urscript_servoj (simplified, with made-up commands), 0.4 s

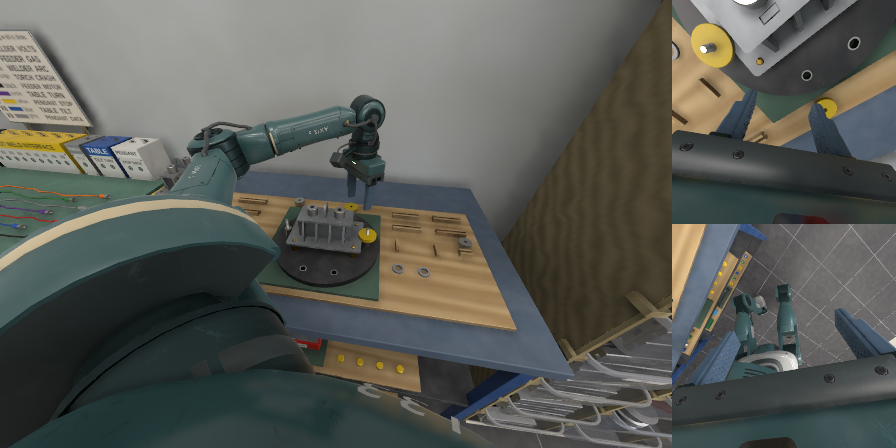R joints 124 46 -74 112 -49 115 -101, 303 -180 344, 0 0 -100, 0 -100 0, 110. L joints 84 68 -74 93 -91 100 15, 459 401 111, -1 0 -100, 17 99 -1, 61. Torso joints 354. Base. Head 49 40. Camera 85 64 441, 50 58 -64, 76 -65 0
right: servoj([2.1617, 0.7990, -1.2869, 1.9503, -0.8609, 2.0129, -1.7614])
right: rq_move(0)
left: servoj([1.4596, 1.1823, -1.2995, 1.6277, -1.5949, 1.7519, 0.2700])
left: rq_move(114)
set_torso([0.354])
set_base([0.000, 0.000, 0.0000])
set_head([0.8566, 0.6967])

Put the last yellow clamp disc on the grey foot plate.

left: servoj([1.4248, 1.1172, -1.3029, 1.3130, -1.6656, 1.6942, 0.5685])
left: rq_move(108)
